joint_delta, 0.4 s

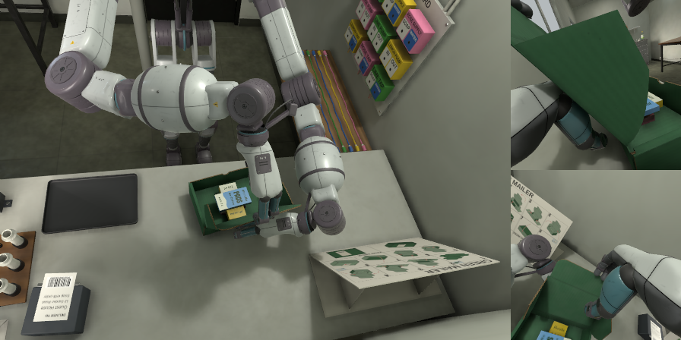R joints 95 13 -64 84 41 -91 55, 832 110 307, 0 0 -100, 100 8 0, 67, tips 21 15 153, 30 104 154, 6 102 155. L joints 73 19 -31 45 95 -90 -69, 822 131 60, -24 -38 -89, -17 92 -35, 70, tips 21 -13 153, 30 -103 154, 5 -103 154. Torso joints 510. Base. Camera 1131 -73 1005, -46 23 -86, 19 97 16

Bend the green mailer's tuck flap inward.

R464534481601487474557505t500496500i500499501m500504500 L503498500493499500496499t500500500i500500500m500500500 B500500500
